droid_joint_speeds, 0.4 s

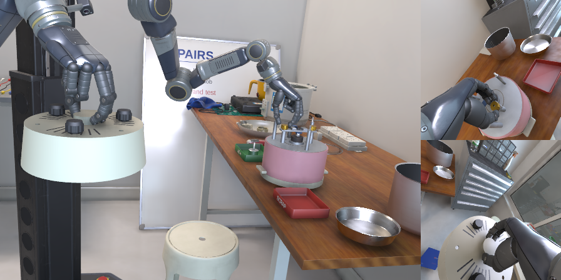R joints 69 43 -54 127 46 -103 12, 408 -268 306, 0 0 -100, 99 15 0, 32, tips 15 24 124, 24 70 125, 6 71 125, -10 43 56, -22 42 51. L joints 86 36 -61 101 29 -80 8, 445 455 194, -1 0 -100, -93 -37 1, 20, tips 16 -29 124, 25 -65 126, 6 -64 125, -10 -42 56, -22 -41 51. Torso joints 638. Base. Camera 927 -674 460, -53 80 -28, 81 58 9

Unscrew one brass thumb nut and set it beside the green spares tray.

[0.00, 0.00, 0.00, 0.00, 0.00, 0.00, 0.00, 0.82, 0.000, 0.000, 0.000, 0.000, 0.000, 0.000, 0.000, 0.000, 0.000, 0.000, 0.000, 0.000, 0.000, 0.000, 0.000, -0.11, 0.54, 0.10, -0.82, 1.63, -0.19, -2.31, 0.77, -0.003, 0.003, 0.000, -0.003, 0.002, 0.000, 0.000, -0.003, 0.000, 0.000, 0.002, 0.015, 0.001, 0.004, 0.010, 0.001, 0.000, 0.000, 0.000]
